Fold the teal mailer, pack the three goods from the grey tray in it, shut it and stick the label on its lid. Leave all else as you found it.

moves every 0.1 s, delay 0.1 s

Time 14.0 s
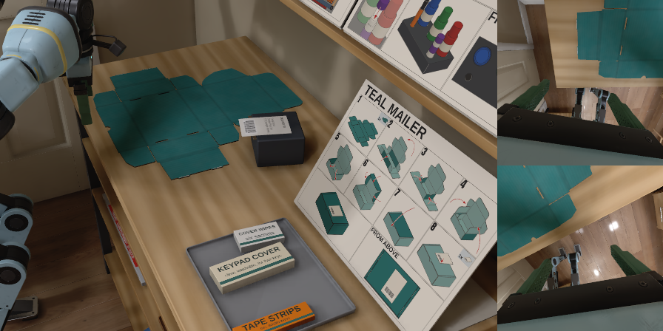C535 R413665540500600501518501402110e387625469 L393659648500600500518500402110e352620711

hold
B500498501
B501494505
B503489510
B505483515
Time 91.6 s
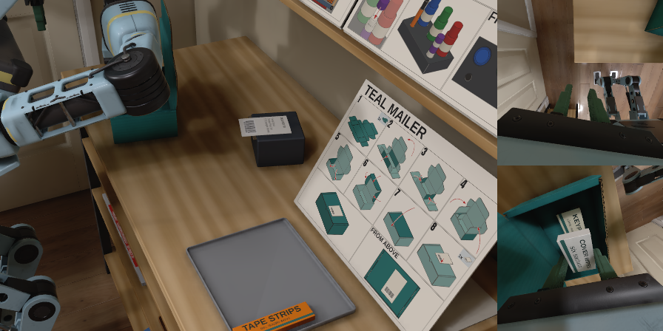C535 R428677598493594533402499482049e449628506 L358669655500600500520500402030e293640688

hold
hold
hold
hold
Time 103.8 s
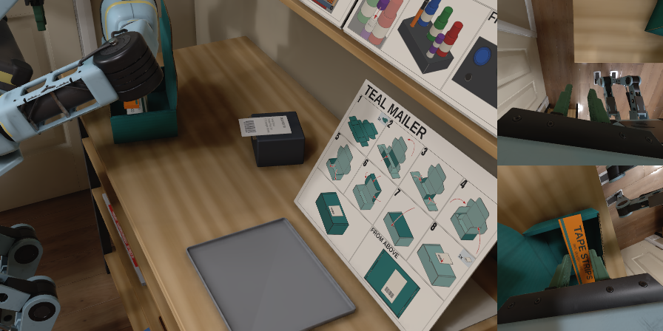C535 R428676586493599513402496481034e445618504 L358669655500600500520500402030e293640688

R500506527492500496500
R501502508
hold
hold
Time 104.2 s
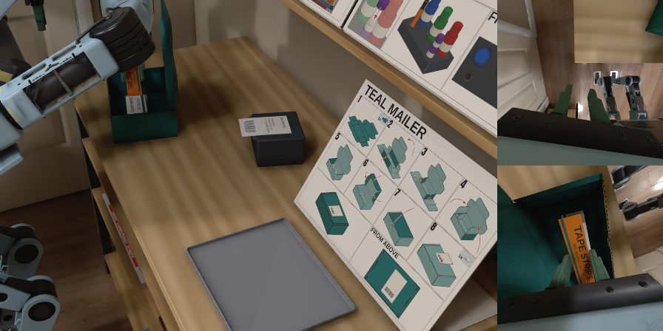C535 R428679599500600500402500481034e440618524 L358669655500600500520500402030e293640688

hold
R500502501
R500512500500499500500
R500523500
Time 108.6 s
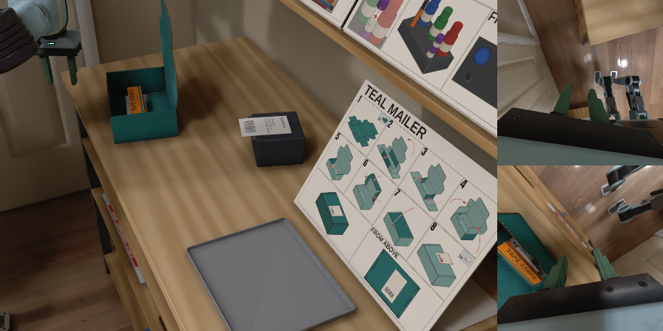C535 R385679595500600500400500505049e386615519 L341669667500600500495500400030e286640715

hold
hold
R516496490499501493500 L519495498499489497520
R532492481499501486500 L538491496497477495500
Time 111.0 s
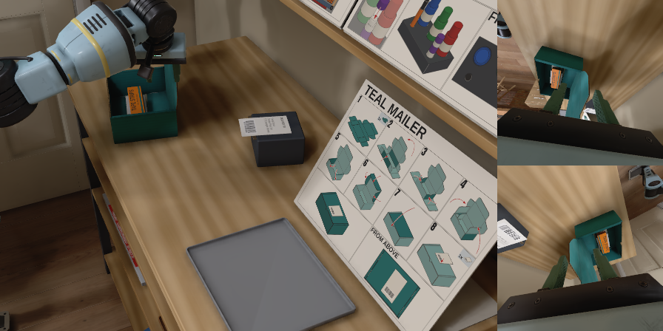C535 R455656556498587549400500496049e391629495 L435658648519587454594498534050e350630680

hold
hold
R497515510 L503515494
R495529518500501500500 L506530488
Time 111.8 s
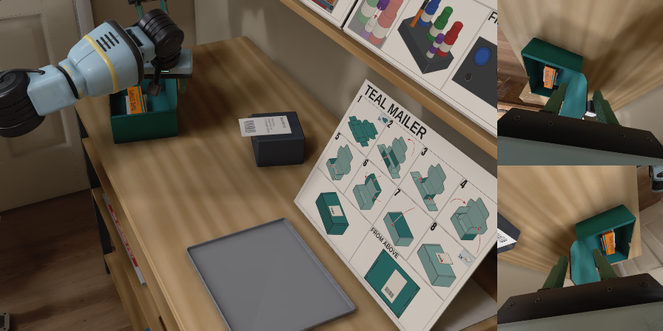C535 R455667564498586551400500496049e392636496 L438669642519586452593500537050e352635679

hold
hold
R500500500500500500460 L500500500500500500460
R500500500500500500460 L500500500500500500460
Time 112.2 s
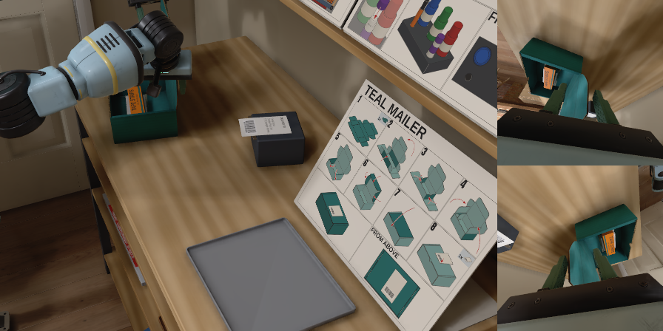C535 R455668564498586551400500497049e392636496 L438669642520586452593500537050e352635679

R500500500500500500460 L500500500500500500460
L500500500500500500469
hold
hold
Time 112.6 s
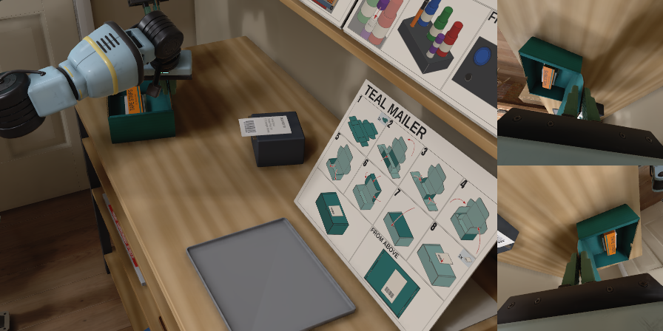C535 R455668564498586551400500497003e392636496 L438669642519586452593500537004e352635679

R500500499500500500500
hold
R499500499500502500500 L500500500500498500500
R494500500500513500500 L495500498500487500500
R489500500500525500500 L490500495500475500500
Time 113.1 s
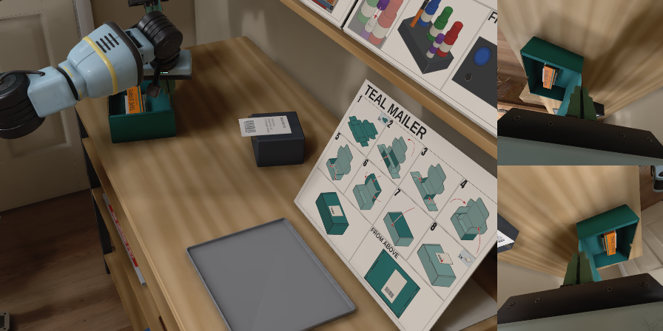C535 R455668564499586551400500497002e392636495 L438669642519585452593500538002e352635679

R486500502500531500500e489486468 L488500492500469500500e476486524
R486500504499532501500 L489500491500468501500
R486500506499532501500 L490500490500468501500
R487501507499532501500 L492501488500468501500
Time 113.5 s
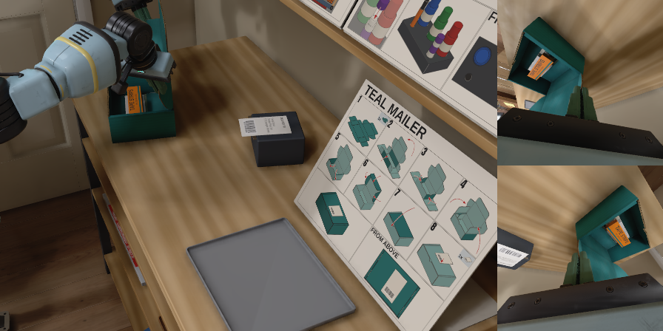C535 R449667565523585547410500544002e387629481 L433669638540585467564500577002e341629690

R488501508499532501500 L493501487500467501500
R490501510499532501500 L495501486500468501500
R491501511499533501500 L497501486500468501500
R492501512500533500500 L498501485499468501500e512478474
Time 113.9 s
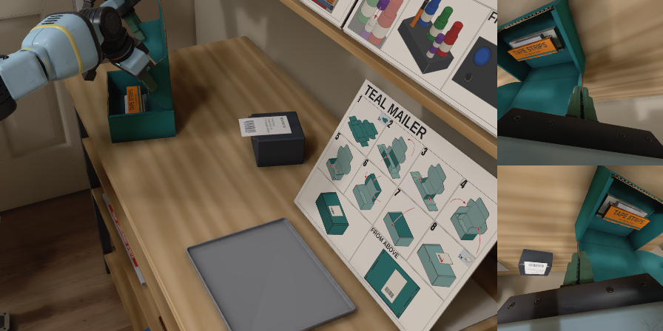C535 R444667569542585531441500581002e385620486 L430669633551585490521500598002e342620685

R493502512501530498500 L498502486499469498500
R493504511501527495500 L497504487500472495500
R491508507503520489500 L495508490501480490500e509500488
R489511502504512484500e501502503 L492511493503489484500e504508501
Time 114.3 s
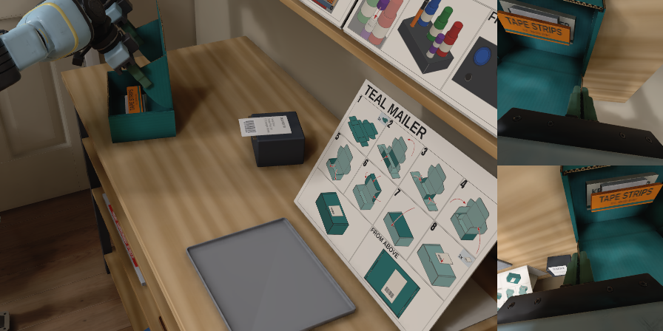C535 R440668574557582511481500598002e385614496 L429670627557581513477500597002e346614676

R489513499505505482500e503508496 L490513496504495481500
R490514498505502482500e504510496 L490514498504498481500
R491514498504501482500e505511499 L491515499504499482500
R492514498504500483500e505511502 L493515500504499483500
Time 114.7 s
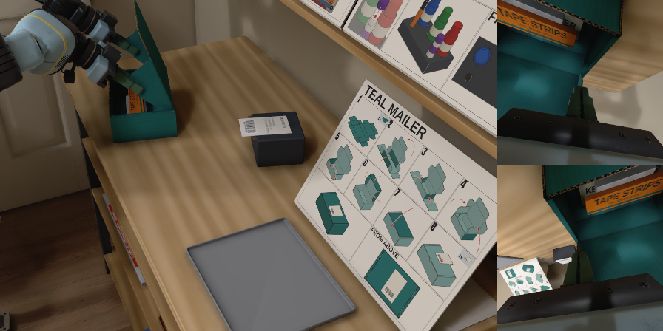C535 R436673574576564512487497599002e386617495 L425674625575564520472503596002e346617678

R494514498503499484500 L494514500505500485500
R495512498502498486500 L495513501506501487500
R497508496499494491500 L497509503507505492500
R500504494495491496500 L498504505508508499500
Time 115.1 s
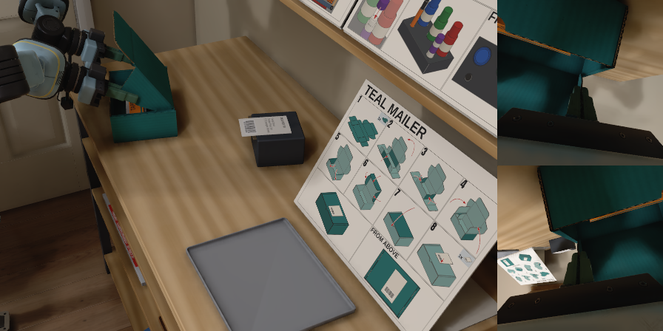C535 R433678573590541515485497599002e389622496 L422679624589541522474504597002e349623678

R500501496496493500500 L499501505506506502500
R500501498 L500501503502502502500
hold
hold
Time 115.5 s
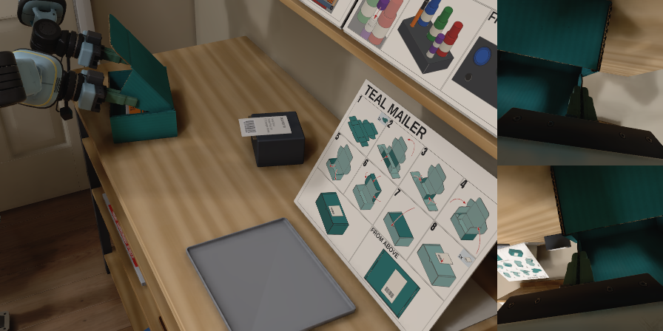C535 R433679572590539521476502597002e388622493 L421680625591538516484498599002e346623681

R500501499500500500540
R500501499500500500540
R500501500500499501540
R500500500500499501539
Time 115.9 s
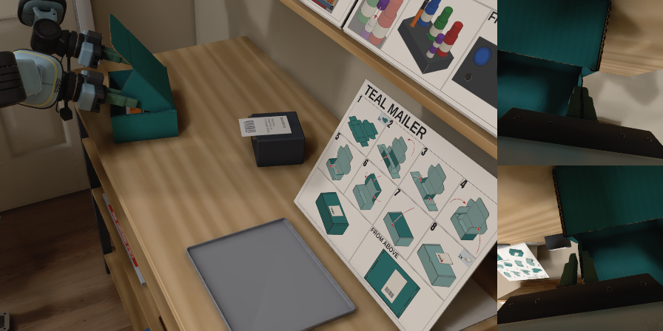C535 R433679572590539521476503597026e388623492 L421680626591538516483498599002e346623681

R501500500500500500500
hold
R499500500
R485498497500500502500e497493499
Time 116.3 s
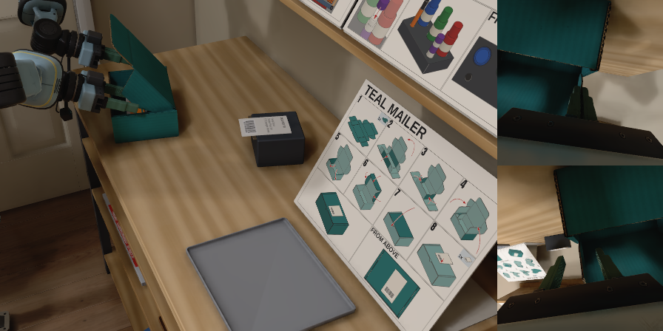C535 R433679572590539521476503597058e388623492 L421680626591538516483498599002e346623681

R471496492499500504500e495490495
R472489484492497508500e490488480
R482482477485493512500e485490464
R494473473479489512500e480489459
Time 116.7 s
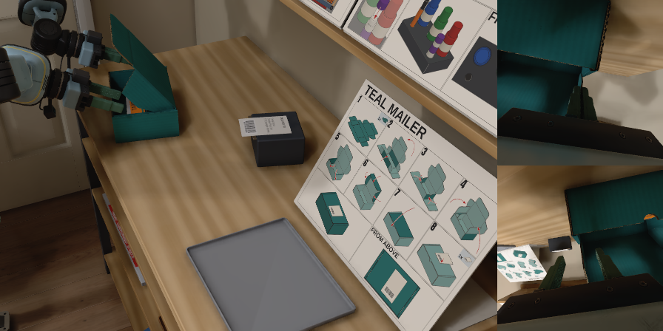C535 R423675567585548521472508596058e384618483 L421680626591538516483498599002e347623681

R504467473475486509500e476482464
R510464481475482508500e476477477
R513465493477479508500e481478489
R515466503478477507500e491485502
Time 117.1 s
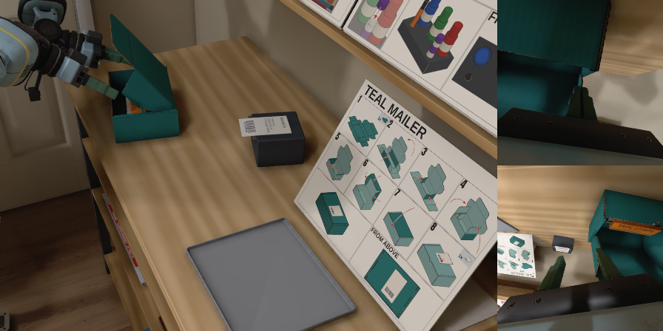C535 R425661557572567519449534579058e374609473 L421680626591538516483498599002e346623681

R516466509479477507500e504497511
R516466512479477508500e514506520
R516467513478476508500e518509527
R515468515478475508500e519508537
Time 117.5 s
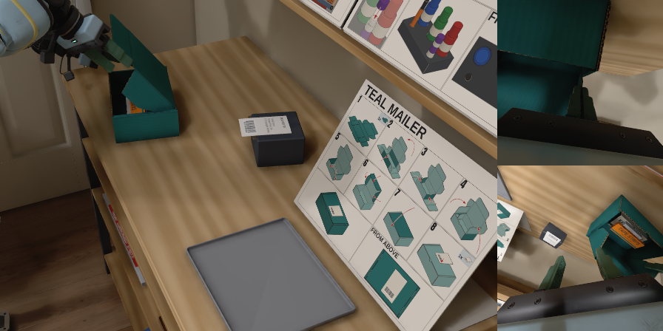C535 R432646561557580518422546543058e378610481 L421680626591538517483498599002e346623681

R512472518478476508500e517505545
R507480528482478507500
R502486540486481506500
R496494548490484505500
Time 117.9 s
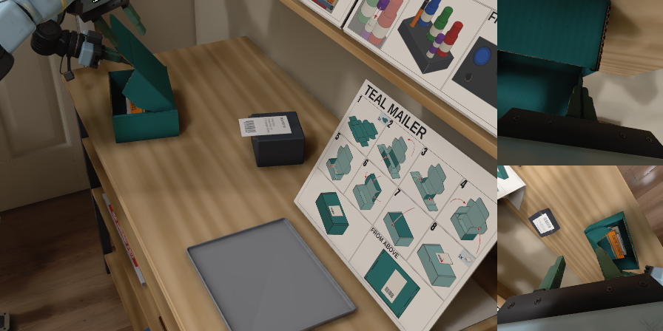C535 R436635571541590510409542500058e384610503 L421680626591538517483498599002e347623681

R491502552492486504500
R488510550495491502500
R486515548
R490512533
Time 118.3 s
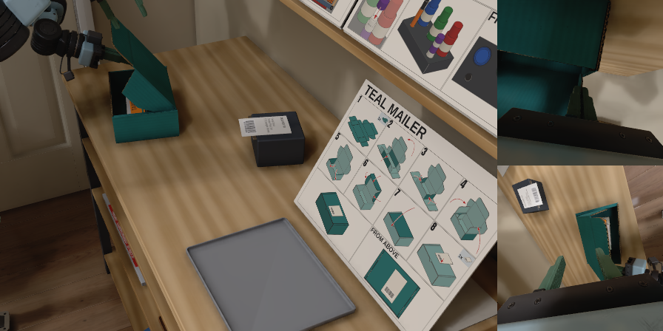C535 R433636590535593507408536481058e383610521 L421680626591538516483497599002e347623681

R496505513
R500501501
hold
hold
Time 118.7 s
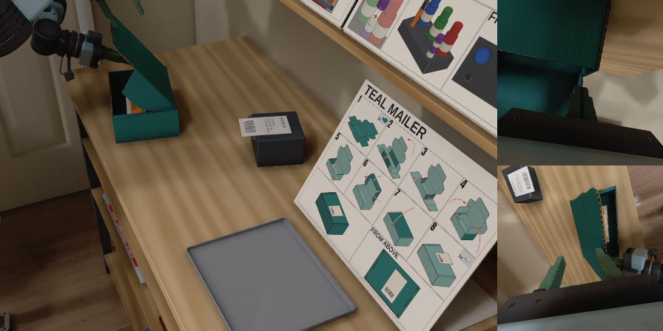C535 R430639599535593507409536481058e382611528 L421680626591538517483498599002e347623681

hold
hold
R502500500
hold
hold
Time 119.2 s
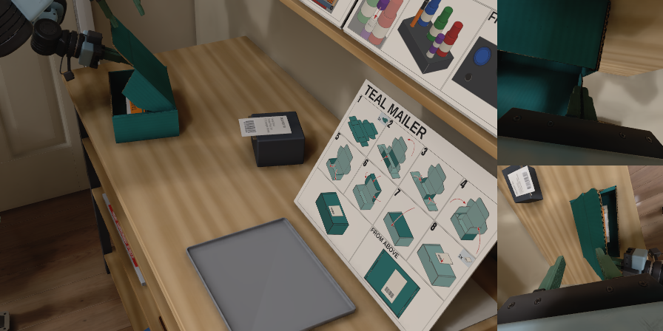C535 R430639599535593507409536481058e382611528 L421680626591538516483498599002e347623681

hold
R493507497
R487514495
R486516495
R487518496
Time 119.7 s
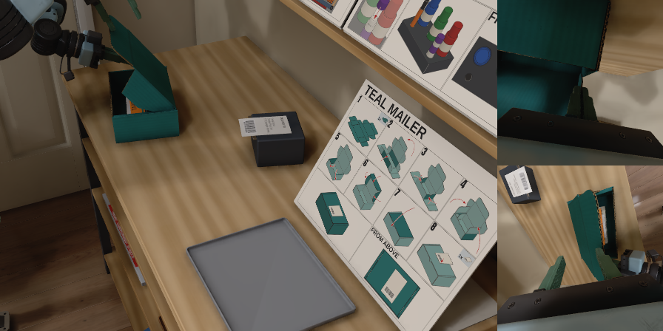C535 R427642598536593508409536481057e383611525 L421680626591538516483498599002e347623681

R490523497
R494526498
R501527499
R507526500
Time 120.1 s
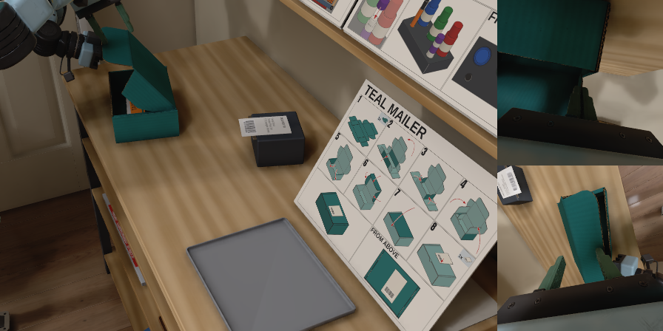C535 R423650597535593508409536481058e385614520 L421680626591538516483498599002e347623681

R512523502
R514520503
R517517504
R518514504
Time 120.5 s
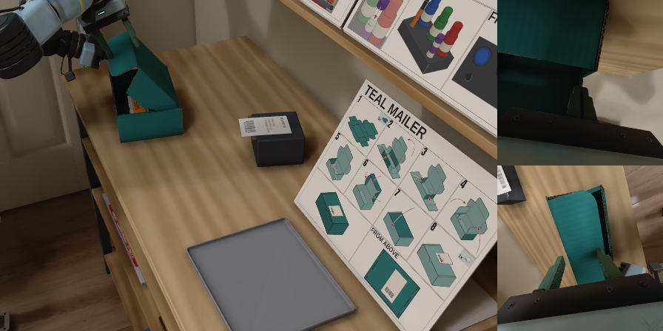C535 R427660598534594508408535481059e388620521 L422680626590539518482497598002e347623680

R512508502
hold
R503500500
hold
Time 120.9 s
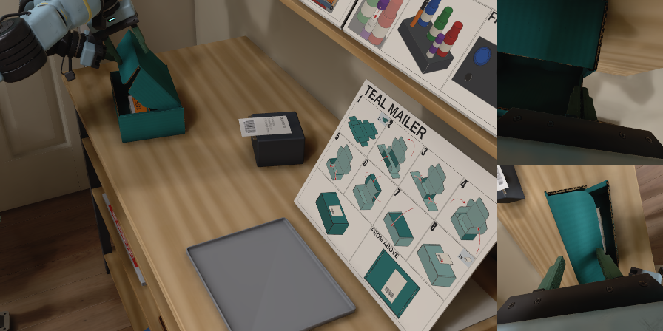C535 R430663599534594507408535481059e388622522 L422680626590539519481497598002e347623680

R502500500500500499473
R500503499
R498505499
R498504499
L500500499
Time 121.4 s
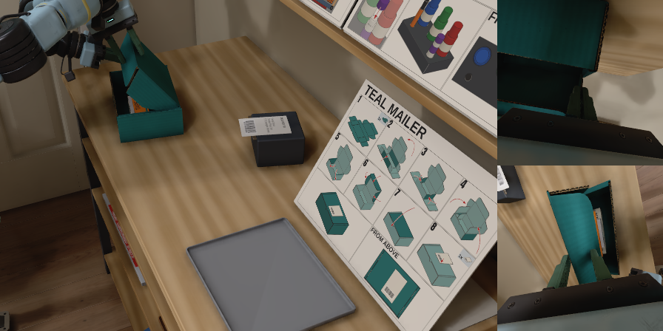C535 R430663598535593508409536481036e388621522 L422680626591538518482497598002e347623681

hold
hold
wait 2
L501499499499501501524
hold
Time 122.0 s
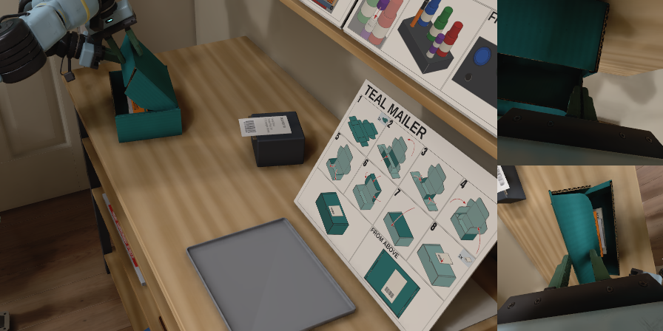C535 R429663598536593508409537481035e388621521 L422680626591538517482497598007e347623681

hold
hold
L491500499500500501500
L476499495500500503500e496493500
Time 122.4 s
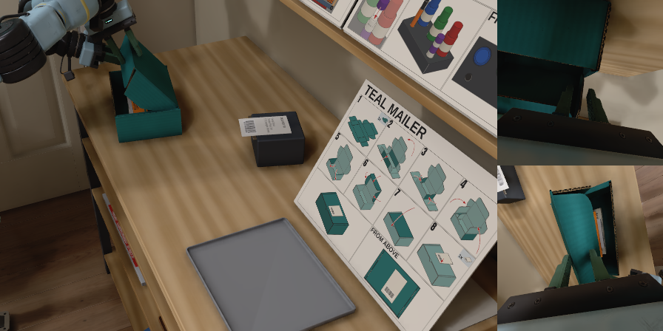C535 R429664598536593508409537480035e388621521 L420680626590539517483498599026e346623681

L470499494499500506500e493492504
L474499496498500510500e491499510
Re499498501 L482499507497500514500e484501519
L488498523496500517500e473504529
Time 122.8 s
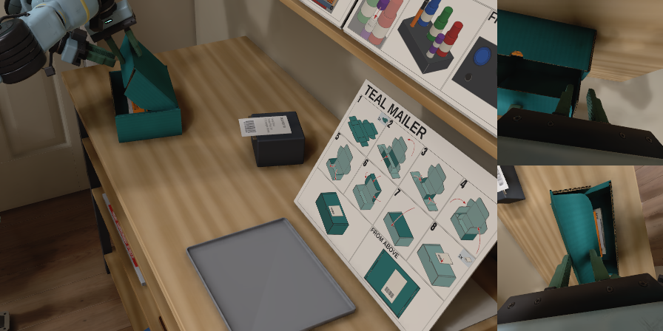C535 R429664598536593508409536480035e388622521 L410679624585550516483498599026e344621683

L492495536495500519500e465506534
L495493541495500521500e464507532
L497493532496500517500e475509522
L499497515498500509500
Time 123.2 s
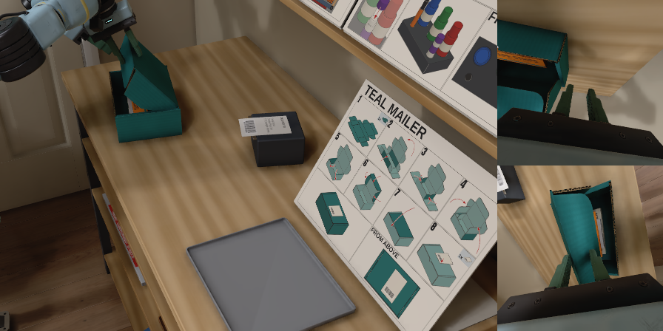C535 R429664598536593508409536480035e388621521 L407677641566574512484499599026e328624698

hold
L501500500500500500500
hold
hold
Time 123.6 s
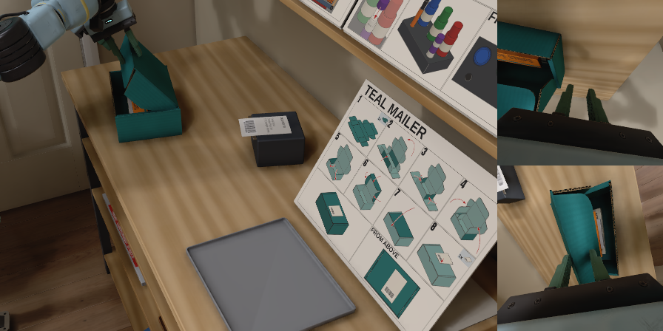C535 R429664598536593508409536480035e388621521 L407676642565576511484499599026e328625699

R497508499501500495500
R493513498503500489500
R492515497504500487500
R493516498504500487500
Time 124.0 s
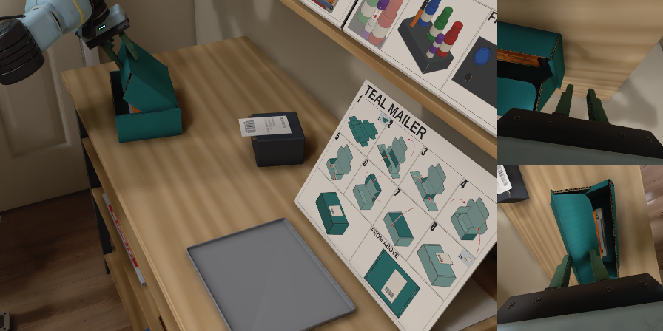C535 R426667597548587511415549482034e389620516 L407676642565575511484499599026e328625699

R494516498504501487500
R494516498504501487500
R495516498503500486500
R495516498503500486500
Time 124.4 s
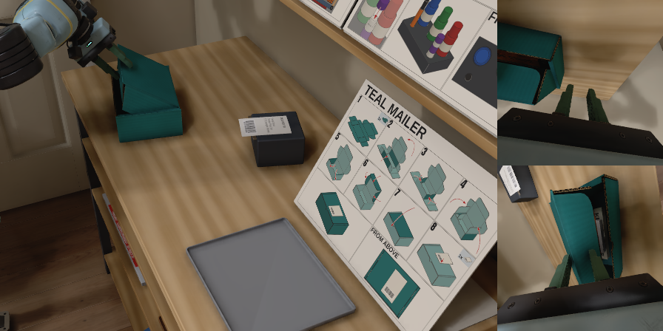C535 R423673597563577515425564485034e389621513 L407676642565575511484499599026e328625699

R496517498504500487500
R497515498504500488500
R499509499502500492500
R500504500
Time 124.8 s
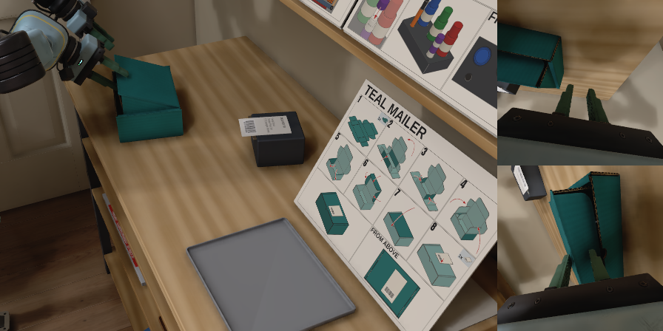C535 R422679596576562519439579488034e390624514 L407676642565575511484499599026e328625699

hold
hold
R498500499497501508507
R496500499494501515500e498494500
